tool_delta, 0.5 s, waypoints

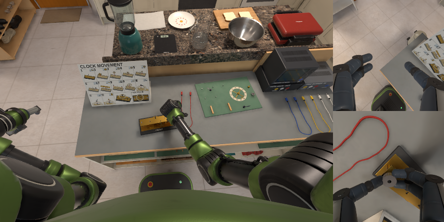R 49 934 423, -1 100 -1, -51 -1 -86, 13, tips 0 -16 129, 12 15 130, -12 14 130. L -559 587 252, -41 84 36, 66 0 75, 67, tips 0 43 145, 12 -41 147, -12 -41 147. Base. Camera 1002, 0 90 44, 100 0 0

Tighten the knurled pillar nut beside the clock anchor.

R501501499501500631487t500513492i500492496m500492496 L500499500500500500499t500500500i500500500m500500500 B500500500
